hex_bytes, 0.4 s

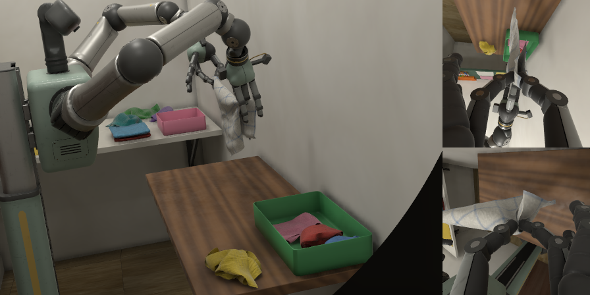R 23 347 1707, 0 84 55, 38 51 -77, 0, tips 0 -7 145, 23 78 145, 0 11 146, -23 78 145. L -55 314 1885, 29 72 -63, 93 -5 37, 0, tips 0 8 146, 23 -78 145, 0 -6 149, -23 -87 141. Base. Camera 686, -3 27 96, 100 9 0

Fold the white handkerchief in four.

7B8846A1C8427308D7FFF8008008008008008008008008008008008008118417CF7D6AAD81EFFF800800800800800800800800800800800800800800800
